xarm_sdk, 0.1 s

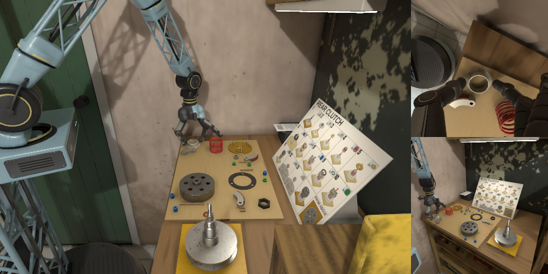R 631 136 39, 1 1 -100, 100 -3 1, 57, tips 0 -41 176, 30 125 157, 0 39 178, -30 125 157. Camera 329 -831 570, 31 83 -46, 93 -37 -4
arm.set_servo_cartesian([631.3, 135.9, 39.3, 179.5, -0.5, 88.3])
arm.set_gripper_position(317)
arm.move_thumb(0.0, -41.3, 175.8)
arm.move_index(30.3, 124.8, 156.7)
arm.move_middle(0.0, 38.8, 178.0)
arm.move_ring(-30.3, 124.8, 156.7)

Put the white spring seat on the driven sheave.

arm.set_servo_cartesian([631.3, 136.1, 39.3, 179.6, -0.5, 88.3])
arm.set_gripper_position(274)
arm.move_thumb(0.0, -39.3, 175.8)
arm.move_index(30.3, 124.7, 156.8)
arm.move_middle(0.0, 36.8, 178.0)
arm.move_ring(-30.3, 124.7, 156.8)
